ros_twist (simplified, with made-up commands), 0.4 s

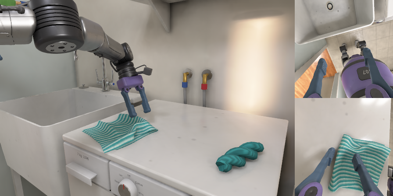R 633 -378 60, -6 -41 -91, -99 16 0, 50. L 375 93 252, 0 0 -100, 0 -100 0, 100. Camera 107 -800 273, 78 58 -24, 59 -81 -2

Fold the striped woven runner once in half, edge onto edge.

right_twist: {linear: {x: -0.005, y: 0.017, z: -0.070}, angular: {x: 0.00, y: 0.00, z: -0.04}}
right_gripper: {position: 0.050}
left_twist: {linear: {x: 0.000, y: 0.000, z: 0.000}, angular: {x: 0.00, y: 0.00, z: 0.00}}
left_gripper: {position: 0.100}
